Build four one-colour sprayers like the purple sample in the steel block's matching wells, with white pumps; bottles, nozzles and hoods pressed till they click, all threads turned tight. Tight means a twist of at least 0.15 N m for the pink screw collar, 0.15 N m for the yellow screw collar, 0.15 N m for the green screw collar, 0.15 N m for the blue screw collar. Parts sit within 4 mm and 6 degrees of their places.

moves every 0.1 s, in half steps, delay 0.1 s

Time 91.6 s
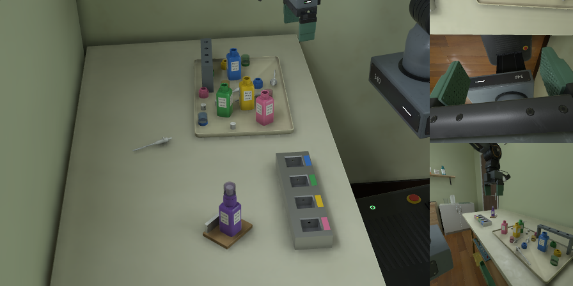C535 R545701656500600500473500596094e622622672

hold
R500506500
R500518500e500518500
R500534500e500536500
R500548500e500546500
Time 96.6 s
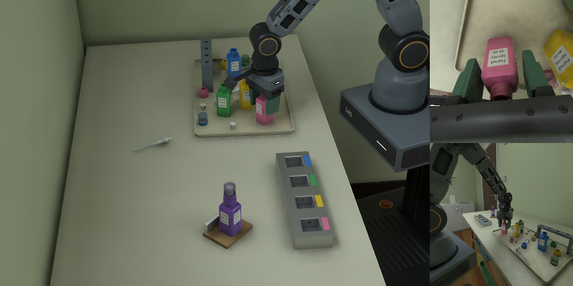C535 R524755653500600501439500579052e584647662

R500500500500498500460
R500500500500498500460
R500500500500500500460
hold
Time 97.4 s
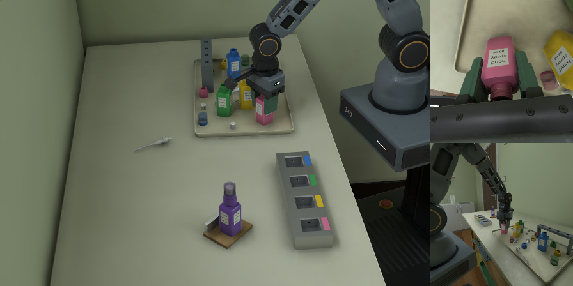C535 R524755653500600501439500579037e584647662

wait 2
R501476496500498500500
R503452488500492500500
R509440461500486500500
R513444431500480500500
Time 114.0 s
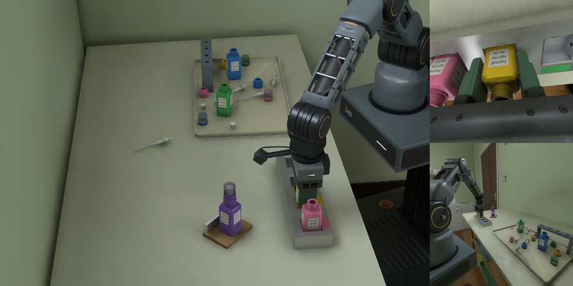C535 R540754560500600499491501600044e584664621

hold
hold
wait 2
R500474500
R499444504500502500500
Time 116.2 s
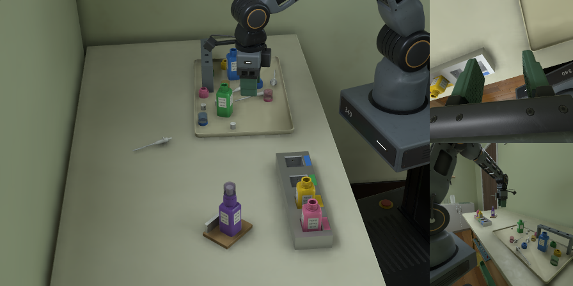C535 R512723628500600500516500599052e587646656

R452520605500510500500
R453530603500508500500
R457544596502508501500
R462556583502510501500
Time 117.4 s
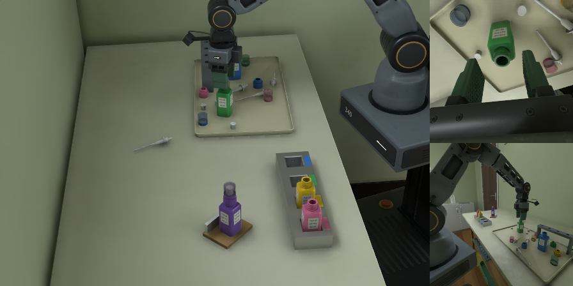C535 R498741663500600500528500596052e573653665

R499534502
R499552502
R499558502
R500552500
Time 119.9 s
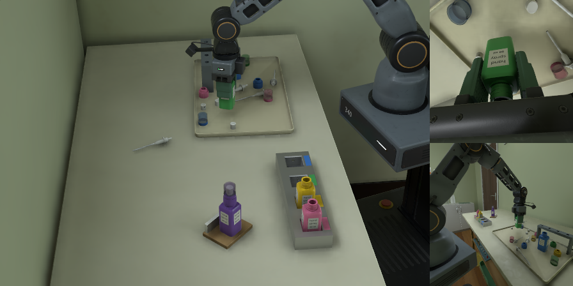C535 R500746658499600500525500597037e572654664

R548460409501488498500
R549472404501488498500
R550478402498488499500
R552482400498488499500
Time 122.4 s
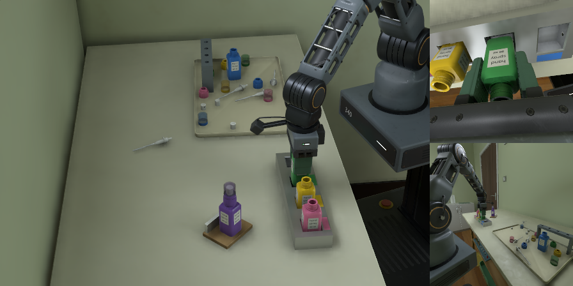C535 R540749579500600500491500600037e587654633

R500530500
R500526500500500500500
R500526500
R500528500
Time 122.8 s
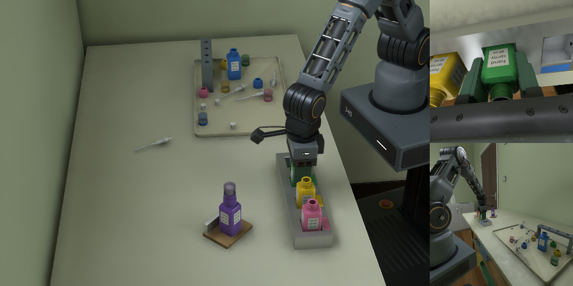C535 R540754579499600500491500600037e585656631

hold
hold
R500512500
R500500500
R500496500
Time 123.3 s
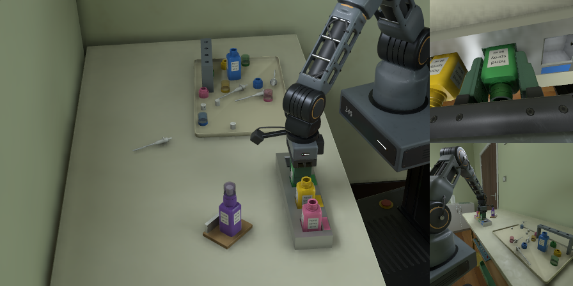C535 R540754579499600500491500600037e585656631

hold
hold
R500496500500500500515
hold
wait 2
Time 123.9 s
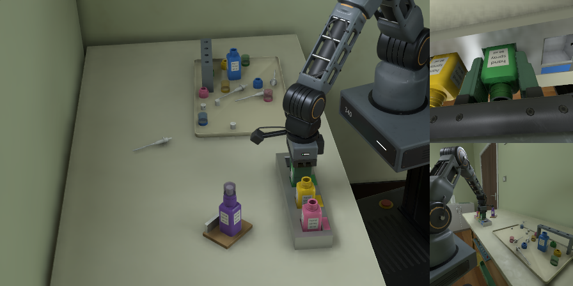C535 R540754579499600499491500600037e585656631

hold
hold
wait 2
R500472500
R499442504
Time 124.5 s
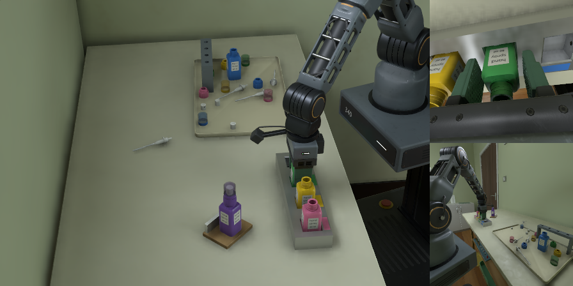C535 R540754579499600499491500600052e585656631

R495416517
R490408535500498500500
R482418564
R475438589502498499500
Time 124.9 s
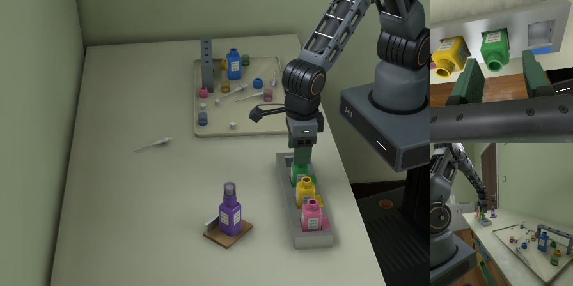C535 R539739582499600499491501600052e590650638

R469456604502496499500
R468464607
R467472611500498500500
R467478613500498500500
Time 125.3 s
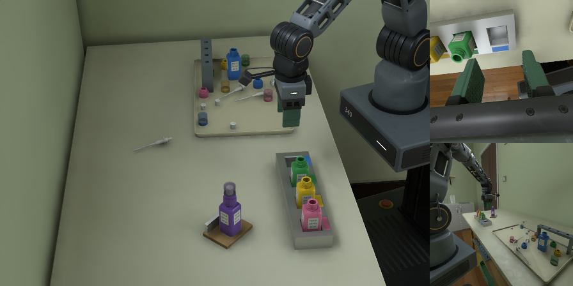C535 R533728602499600500488500599052e595645651

R467484613502496499500
R469488614
R467492613502498501500
R466494615500498500500
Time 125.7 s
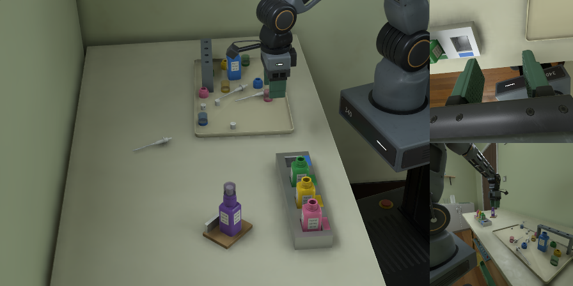C535 R527723626500600500486500599052e598643659

R466496615500496500500
R466498615
R466500615502498499500
R466504615502496499500
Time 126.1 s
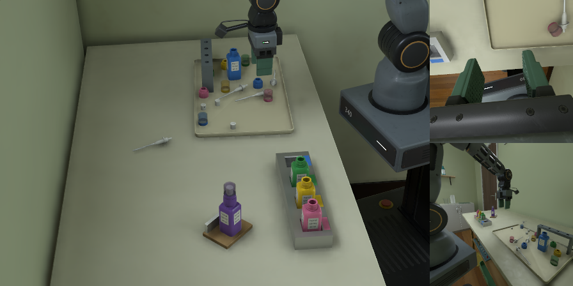C535 R521722650500600499484501599052e599642664

R466508615
R466510615502498501500
R466514615502498501500
R464518615502496501500
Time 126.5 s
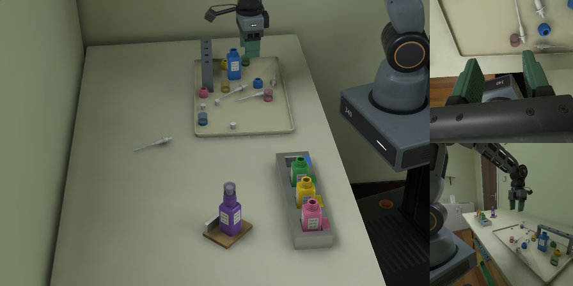C535 R514723674500600499482501598052e593644668

R467524613
R467530611500498500500
R469542605500496500500
R472554594
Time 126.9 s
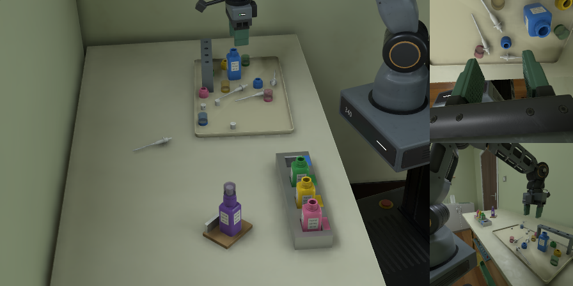C535 R508727698500600499480501598052e583648676

R480562563502498501500
R489558532
R495538511
hold
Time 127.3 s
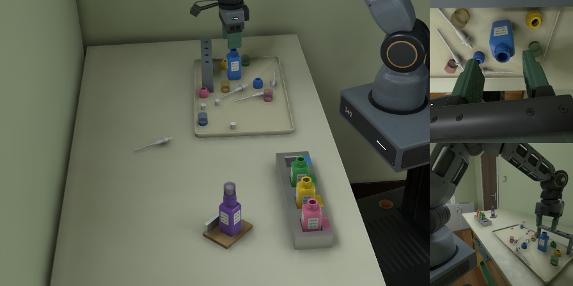C535 R504739711501600500478501598052e575653683

hold
hold
R504508499
R508516500
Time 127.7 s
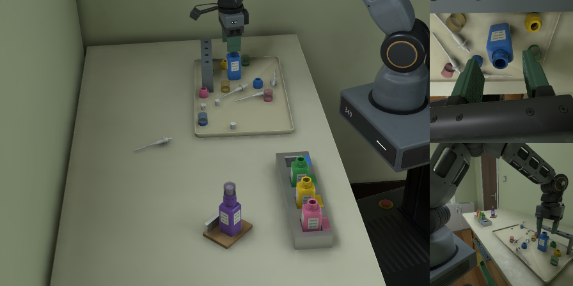C535 R504740712500600500479500598052e574654683

R506526500500502500500
R502534499
R501546498
R500552500
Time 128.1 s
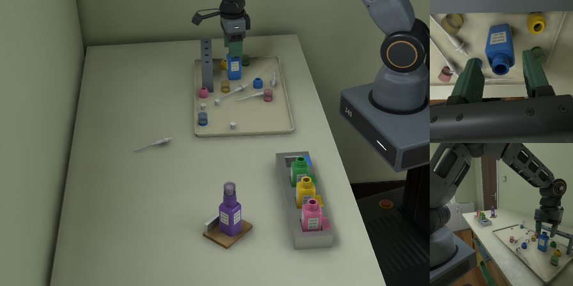C535 R505746712500600500479500598052e573655684

R500546500
R502532501
R502516501
hold
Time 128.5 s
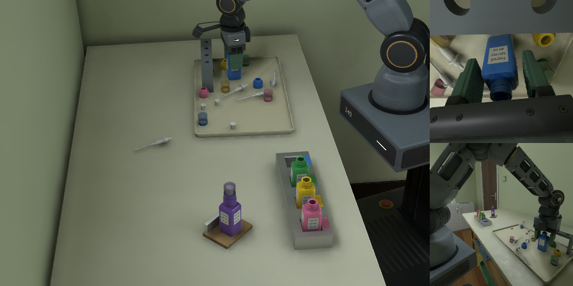C535 R505755712501600500479500598052e570658685

hold
R500498500499500502460
R500498500499500502460
R500500500500500500460
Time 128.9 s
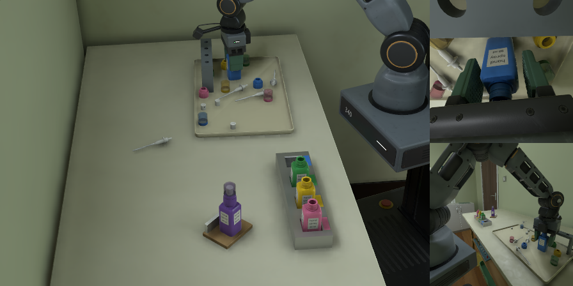C535 R505755712500600500479500598052e569658685

R498500499500500500460
R498500499500500500460
R500500500500500500490
R500500500500500500490
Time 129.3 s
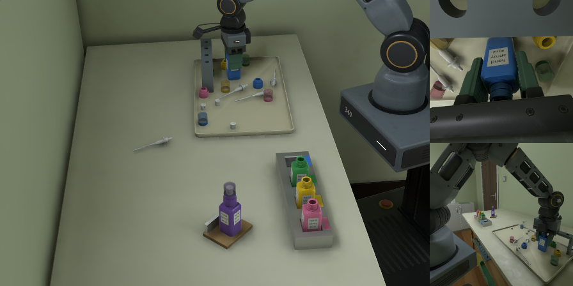C535 R505755712500600500479500598037e569658685

R500500500500500500490
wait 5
R502474494
R504450485500502500500
R514438456
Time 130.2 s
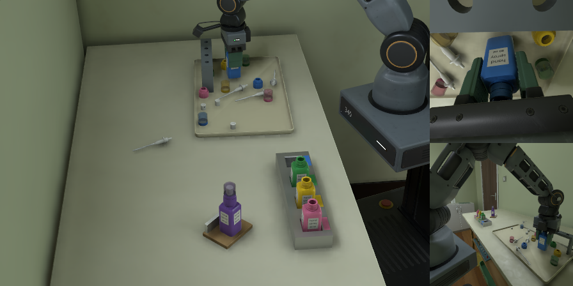C535 R505752711500600500480500598037e570657685

R522444427500502500500
R528454406500504500500
R532464399
R533474397501502498500
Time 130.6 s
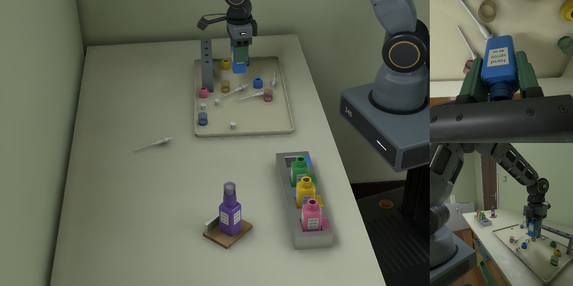C535 R510741695499600500482499598037e579650677

R533478395501502498500
R534482393498504499500
R534486393498504499500
R534488393
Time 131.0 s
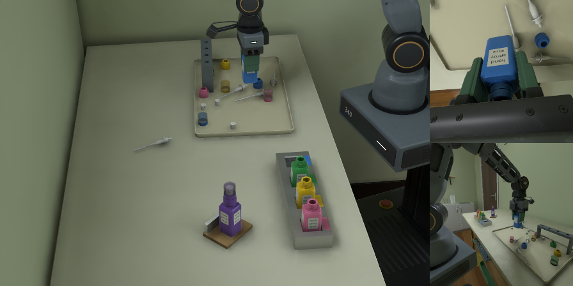C535 R516737673499600501484499599037e589645669

R532490391498502499500
R532492391498504499500
R534496391
R532498391500502500500
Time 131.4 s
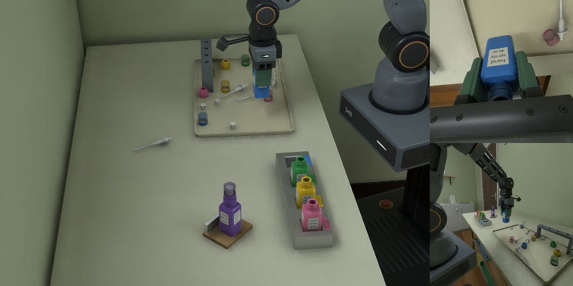C535 R523735650500600501486499599037e595643664

R532500391500502500500
R532502391498504499500
R534506391
R534510391498502499500
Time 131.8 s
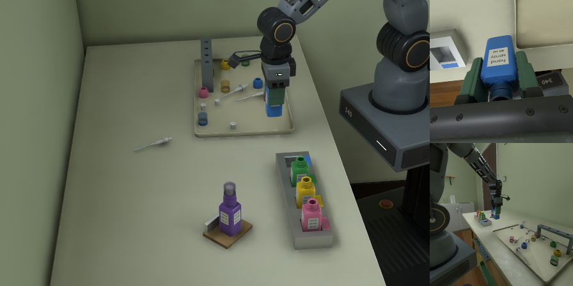C535 R529735628500600501489499599037e596643659

R532512393498502499500
R531520395500504500500
R529528402
R522538427498502499500
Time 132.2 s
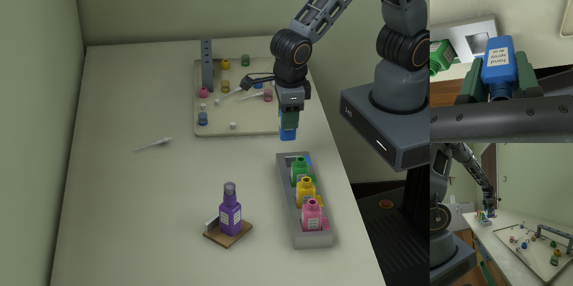C535 R536738605500600501491499600037e594645651

R512540458
R505528483
R502512494
hold
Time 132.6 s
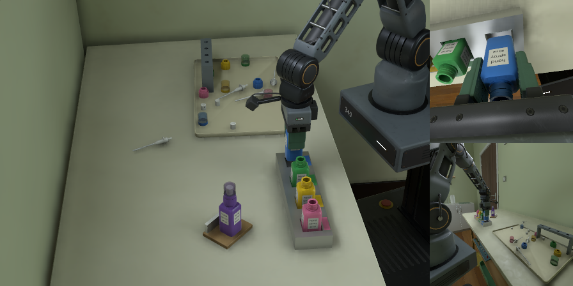C535 R538744597500600500491500600037e591648645

hold
hold
R502504501
R504510499500502500500
R504516499
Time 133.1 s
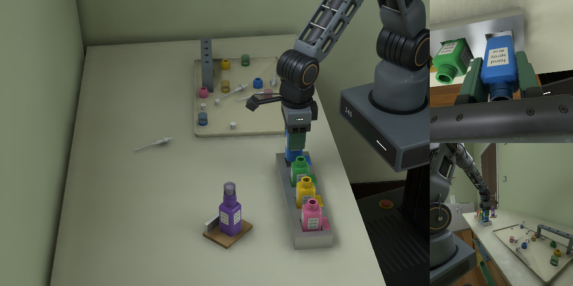C535 R538744597500600500491500600037e591648644

R502520499
R502530501
R502538501
R502538501
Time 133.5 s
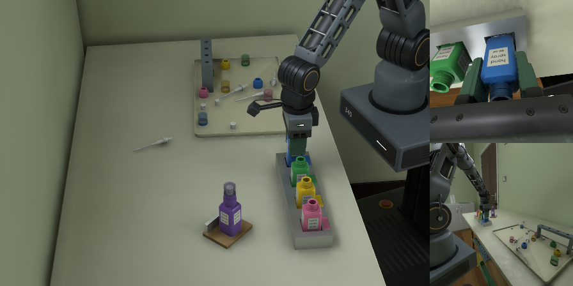C535 R539749597500600500492500600037e589649643

R500530500
R499526502
R500524500
R502526501
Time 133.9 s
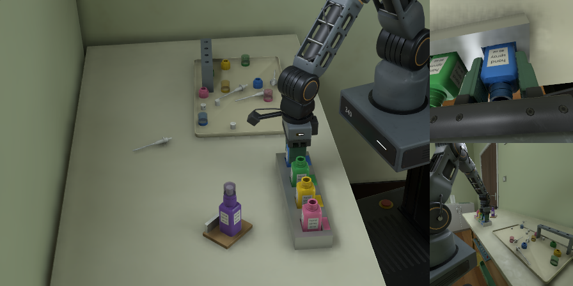C535 R539754597500600500492500600037e587651641

hold
hold
R502510501
R502498501
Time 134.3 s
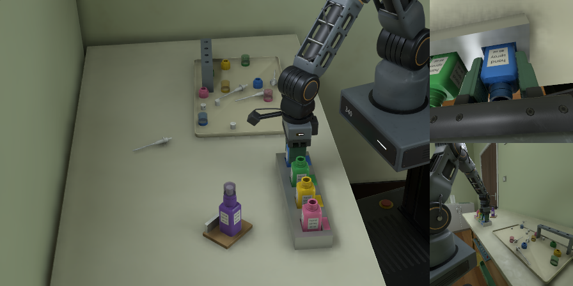C535 R539754597500600500492500600037e587651641

R502494501
hold
hold
R502494501502500501515
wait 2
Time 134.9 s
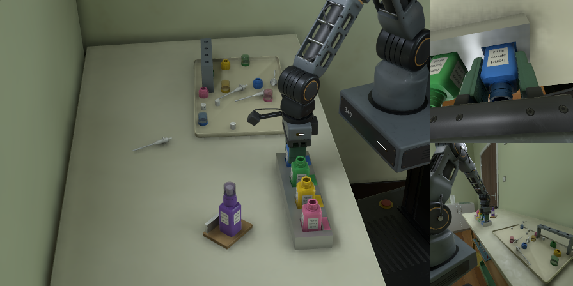C535 R539754597500600500492500600037e587650641

R500496500
hold
hold
hold
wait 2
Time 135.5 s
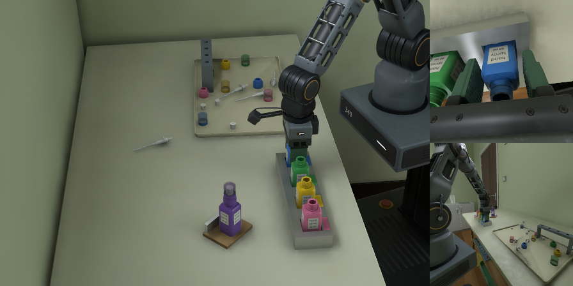C535 R539754597499600500492500600052e587650641

R500476500
R499448502500502500469
R499422510500514500500
R497412524500528500500
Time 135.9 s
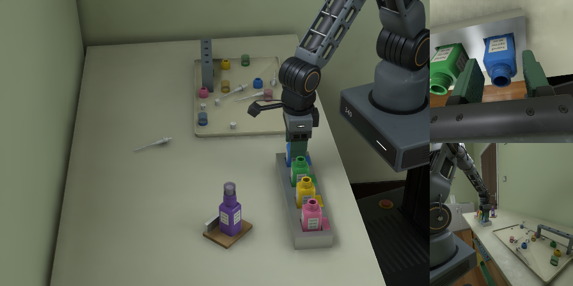C535 R539747598499600500494500600052e590649643

R495422555500540500500
R494440581500546500500
R491462599501548498500
R492474606501546498500
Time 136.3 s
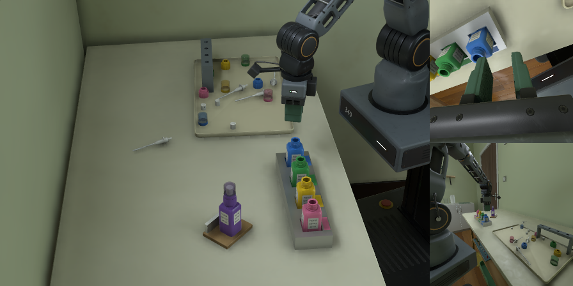C535 R538732610499600500523500597023e598644653

R491486607500548500500
R490492609502548501500
R490498609502548501500
R490504609502548501500
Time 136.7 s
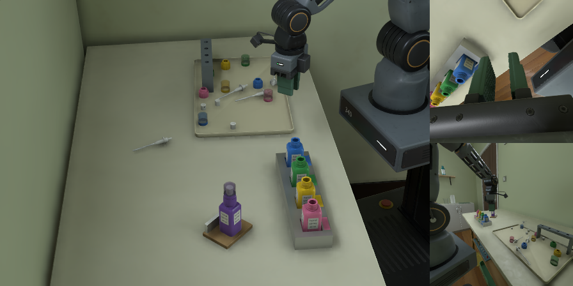C535 R537729633500600500554500584021e605641662

R492510610500548500500
R490514609501546498500
R490520609502546499500
R491526607502548501500
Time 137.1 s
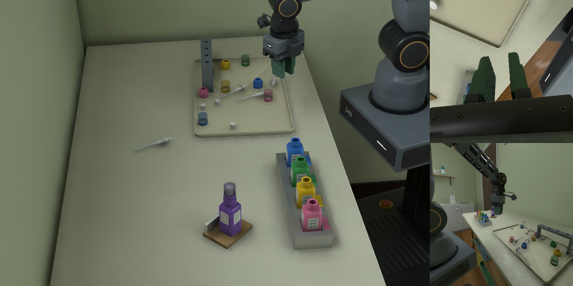C535 R535730656500600499580500561021e609641666

R492532606502548501500
R492538604502548501500
R491548599502548501500
R491558593502548501500
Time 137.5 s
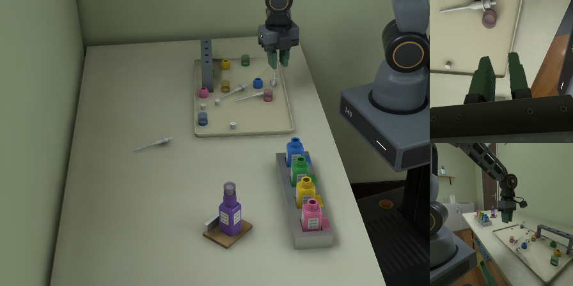C535 R534737678500600500596500530021e605641668

R492570581502546501500
R495580563502544501500
R498576537500534500500
R498562516500524500500
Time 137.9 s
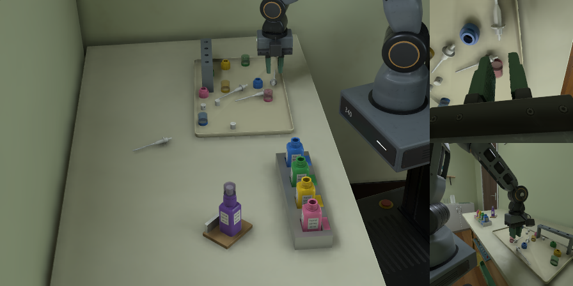C535 R533752693500600500600500497021e593644673

R499536504502512501500
hold
hold
hold
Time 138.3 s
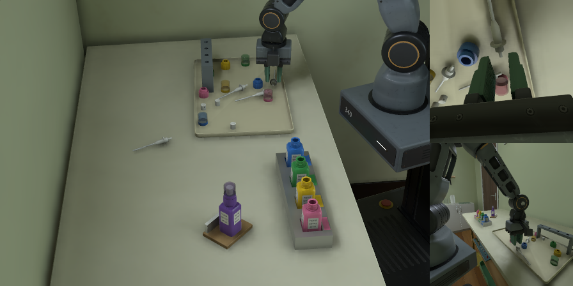C535 R533758694500600500599500490021e587646676

R501508498
R501514496
R499522496
R499528498
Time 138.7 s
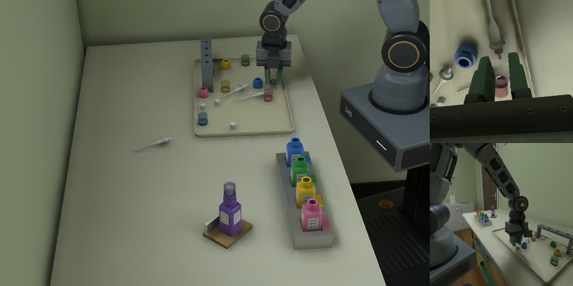C535 R533760693500600500599500490021e586646676

R500528500
R500524500
R500514500
hold
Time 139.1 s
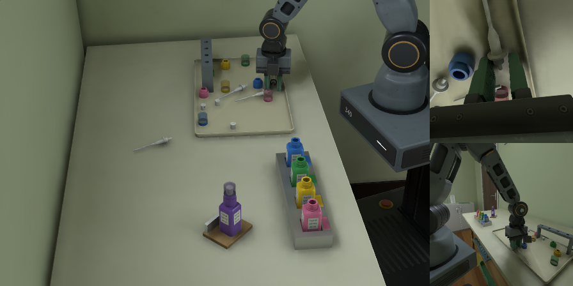C535 R533765693500600500599500490021e582648677

hold
R500498500498498499479
hold
R500500500500500500500
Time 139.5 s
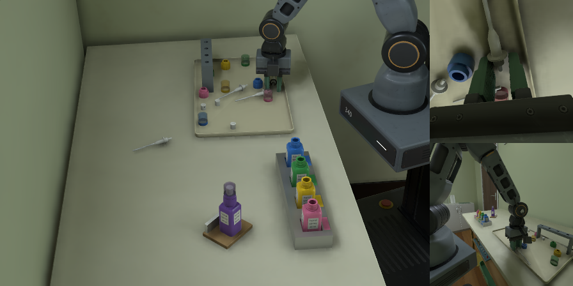C535 R533765693500600500600500491021e582649677

hold
hold
hold
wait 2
R504478501502490501500
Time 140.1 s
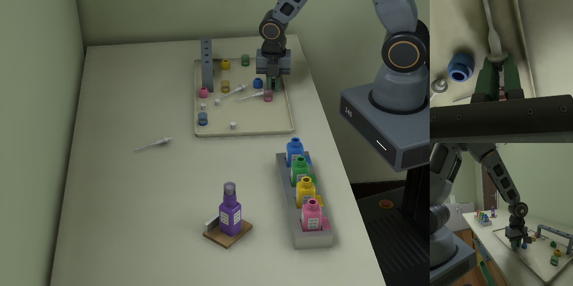C535 R533766693500600500600500490010e582649677

R507454498504478501500
R516440488506460500500
R523442477510446494500
R517450469512436493500
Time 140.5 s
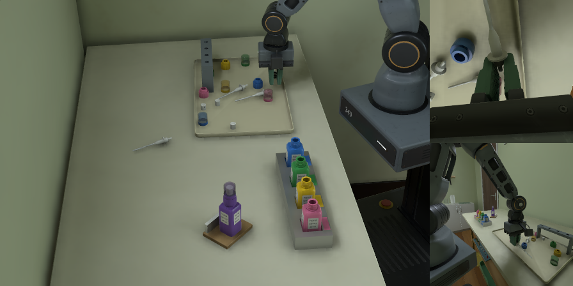C535 R534758692500600503600500506010e589645674

R506458464511434491500
R503468457511434489500
R505472454511436489500
R506476450512436487500
